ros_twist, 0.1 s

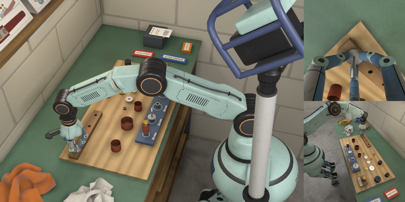R 627 127 54, -1 -1 -100, 29 -96 0, 23, tips 0 -19 147, 17 10 146, -17 10 147. Base. Camera 47 1005 1268, 20 -69 -69, -96 -28 0

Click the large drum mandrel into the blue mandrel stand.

twist: {linear: {x: -0.012, y: 0.006, z: -0.003}, angular: {x: 0.00, y: 0.00, z: 0.00}}
gripper: {position: 0.017}
thumb: {thumb_x: 0.000, thumb_y: 0.060, thumb_z: 0.000}
index: {index_x: -0.031, index_y: -0.021, index_z: 0.010}
middle: {middle_x: 0.041, middle_y: -0.021, middle_z: 0.000}
cmd_vel: {linear: {x: 0.000, y: 0.000}, angular: {z: 0.00}}
